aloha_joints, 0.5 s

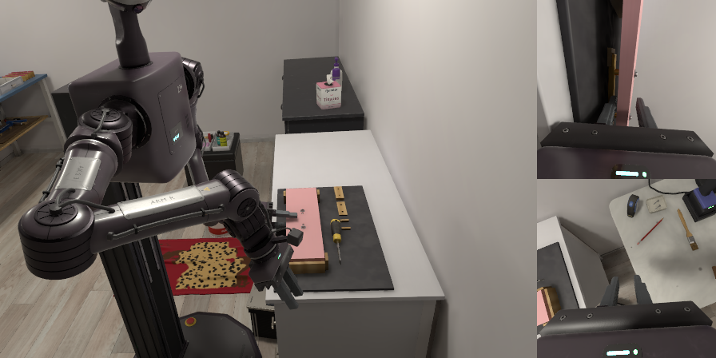R joints 73 77 -87 125 -64 -32 -40, 454 -306 223, 45 -7 -89, -17 -99 0, 26. L joints -18 26 -55 84 67 8 -56, 386 198 50, 98 13 -13, 13 2 99, 34. Torso joints 808. Base. Camera 551 -907 863, -18 85 -50, 98 17 -7
[-0.308, 0.452, -0.954, 1.469, 1.163, 0.145, -0.986, 0.31, 1.283, 1.344, -1.517, 2.182, -1.121, -0.565, -0.691, 0.24, 0.808, 0.000, 0.000, 0.000]

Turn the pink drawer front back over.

[-0.307, 0.451, -0.954, 1.468, 1.163, 0.144, -0.988, 0.00, 1.282, 1.343, -1.518, 2.180, -1.120, -0.565, -0.692, 0.24, 0.809, 0.000, 0.000, 0.000]
